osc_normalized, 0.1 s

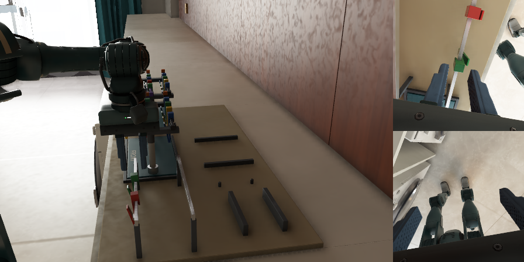R 395 -133 258, 0 0 -100, 0 -100 0, 110. L 368 303 133, 0 1 -100, -72 -70 0, 29. Base. Camera 878 -189 481, -54 75 -37, 82 58 -2

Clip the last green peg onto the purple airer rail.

[0.000, 0.000, 0.000, 0.000, 0.000, 0.000, -1.00, -0.004, -0.005, -0.040, 0.000, 0.000, 0.000, 0.48, 0.000, 0.000, 0.000]
